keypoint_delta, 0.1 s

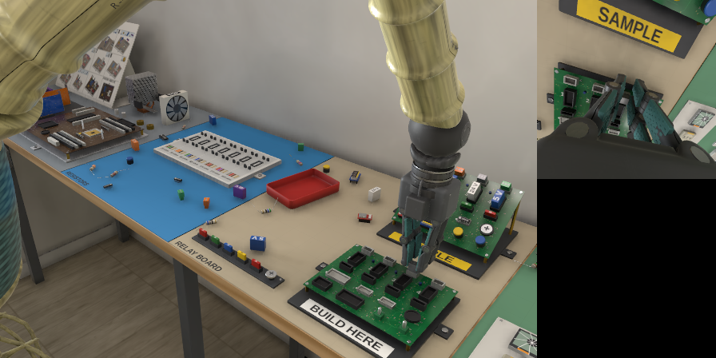R 258 499 681, 1 100 -1, 75 -1 -66, 15. Base. Camera 556, 0 46 89, 100 0 0

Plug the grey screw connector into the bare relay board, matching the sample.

R500502500503499497494500506 B500500500
